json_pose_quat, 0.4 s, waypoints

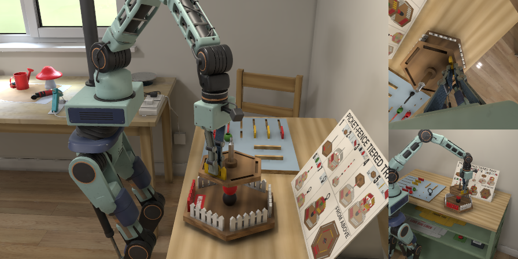R 412 -430 189, 1 -2 -100, -55 -83 1, 6. Base. Camera 446 -1336 701, -9 91 -41, 100 9 -2
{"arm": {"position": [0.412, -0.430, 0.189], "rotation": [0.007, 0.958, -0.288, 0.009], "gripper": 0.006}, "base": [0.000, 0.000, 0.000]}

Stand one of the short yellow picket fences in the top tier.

{"arm": {"position": [0.413, -0.431, 0.184], "rotation": [0.002, 0.956, -0.292, -0.005], "gripper": 0.024}, "base": [0.000, 0.000, -0.001]}
